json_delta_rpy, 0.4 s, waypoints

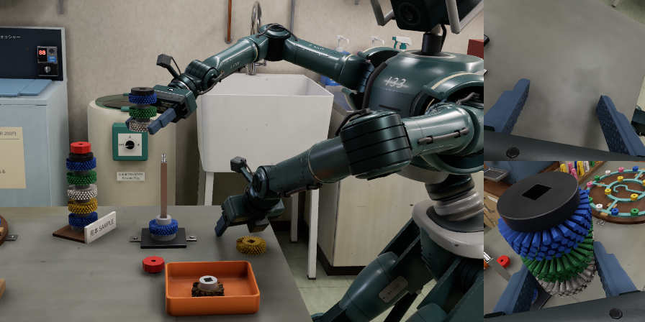R 619 -80 208, 64 65 -42, 71 -70 0, 57. L 421 35 18, 20 -68 -70, -95 -31 2, 73. Base. Camera 591 1238 520, -14 -95 -28, -99 13 4

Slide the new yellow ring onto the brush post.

{"right": {"position": {"x": -0.2, "y": 0.0, "z": 0.3}, "grip": 0.43}, "left": {"position": {"x": -2.6, "y": 7.9, "z": 28.7}}, "base": {"forward": -0.1, "left": -0.1, "turn_left": 0.0}}
